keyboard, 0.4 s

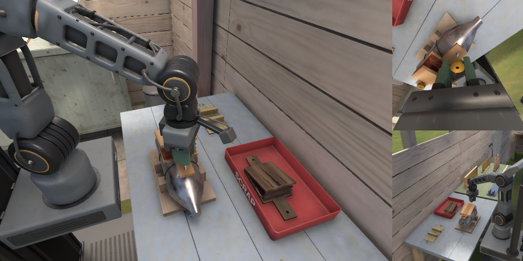R -31 367 352, 0 100 0, -26 0 -96, 27. Camera 564, -1 64 77, 100 1 0

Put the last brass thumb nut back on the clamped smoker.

> f6 x27
